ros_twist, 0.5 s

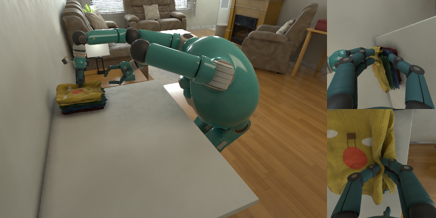R 708 -98 85, 18 18 -97, 25 -96 -14, 0, tips 0 -9 146, 12 5 147, -12 5 148. L 560 -153 83, 91 1 -41, -40 20 -89, 30, tips 0 24 146, 12 -23 146, -12 -23 146. Base. Camera 426 900 555, -14 -82 -56, -99 17 0

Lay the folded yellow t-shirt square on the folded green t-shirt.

right_twist: {linear: {x: 0.001, y: -0.003, z: 0.000}, angular: {x: 0.00, y: 0.00, z: 0.00}}
right_gripper: {position: 0.000}
right_thumb: {thumb_x: 0.000, thumb_y: 0.000, thumb_z: 0.000}
right_index: {index_x: 0.000, index_y: 0.000, index_z: 0.000}
right_middle: {middle_x: 0.000, middle_y: 0.000, middle_z: 0.000}
left_twist: {linear: {x: 0.000, y: 0.000, z: 0.000}, angular: {x: 0.00, y: 0.00, z: 0.00}}
left_gripper: {position: 0.030}
left_thumb: {thumb_x: 0.000, thumb_y: 0.000, thumb_z: 0.000}
left_index: {index_x: 0.000, index_y: 0.000, index_z: 0.000}
left_middle: {middle_x: 0.000, middle_y: 0.000, middle_z: 0.000}
cmd_vel: {linear: {x: 0.000, y: 0.000}, angular: {z: 0.000}}
